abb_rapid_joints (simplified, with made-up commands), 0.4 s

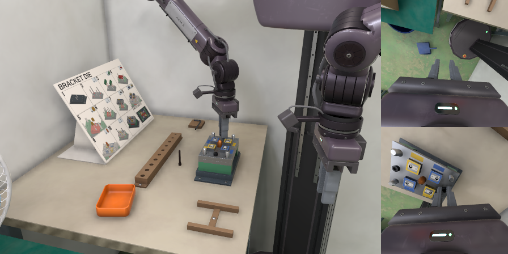R joints -23 78 -80 127 19 -46 111, 20 -263 93, 0 0 -100, -61 -80 0, 10. L joints 87 37 -124 124 -60 -22 112, 299 138 185, 1 0 -100, -86 -50 0, 24. Torso joints 908. Camera 841 251 531, -72 -57 -39, -62 79 -1
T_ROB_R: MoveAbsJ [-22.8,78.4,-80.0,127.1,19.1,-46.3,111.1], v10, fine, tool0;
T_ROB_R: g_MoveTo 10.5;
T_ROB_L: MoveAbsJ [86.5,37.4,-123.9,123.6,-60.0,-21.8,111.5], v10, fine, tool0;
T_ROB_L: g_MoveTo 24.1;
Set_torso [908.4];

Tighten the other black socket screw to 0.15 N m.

T_ROB_R: MoveAbsJ [-26.6,78.0,-75.7,127.1,18.2,-46.4,152.6], v50, fine, tool0;
T_ROB_R: g_MoveTo 25.5;
